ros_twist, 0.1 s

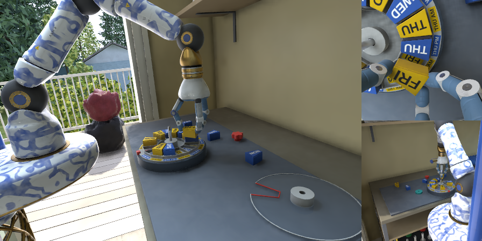R 438 -309 109, -1 1 -100, 55 -83 -2, 32, tips 0 -46 147, 10 7 146, -11 7 146. Base. Camera 44 -768 318, 57 77 -29, 78 -62 -10

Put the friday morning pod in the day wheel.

twist: {linear: {x: 0.000, y: 0.000, z: 0.000}, angular: {x: 0.00, y: 0.00, z: 0.00}}
gripper: {position: 0.017}
thumb: {thumb_x: 0.000, thumb_y: 0.000, thumb_z: 0.000}
index: {index_x: 0.000, index_y: 0.000, index_z: 0.000}
middle: {middle_x: 0.000, middle_y: 0.000, middle_z: 0.000}
cmd_vel: {linear: {x: 0.000, y: 0.000}, angular: {z: 0.00}}
